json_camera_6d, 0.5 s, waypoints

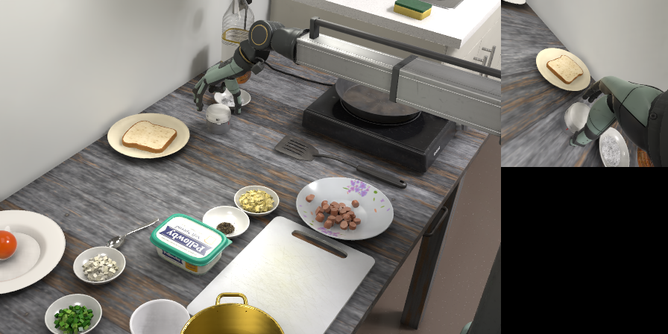R -79 -150 1729, -4 81 59, -98 -14 12, 81, tips 15 -1 125, 23 94 126, 6 96 125, -10 40 66. Camera 970, 5 -80 -59
{"arm": {"position": [-0.079, -0.150, 1.729], "rotation": [-0.177, 0.576, -0.798, -0.983, -0.140, 0.117], "gripper": 0.081, "thumb": [0.015, -0.001, 0.125], "index": [0.023, 0.094, 0.126], "middle": [0.006, 0.096, 0.125], "ring": [-0.010, 0.040, 0.066]}}

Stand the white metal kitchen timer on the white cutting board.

{"arm": {"position": [-0.081, -0.125, 1.746], "rotation": [-0.169, 0.577, -0.799, -0.985, -0.136, 0.109], "gripper": 0.068, "thumb": [0.015, 0.008, 0.125], "index": [0.023, 0.086, 0.126], "middle": [0.006, 0.089, 0.125], "ring": [-0.010, 0.040, 0.064]}}
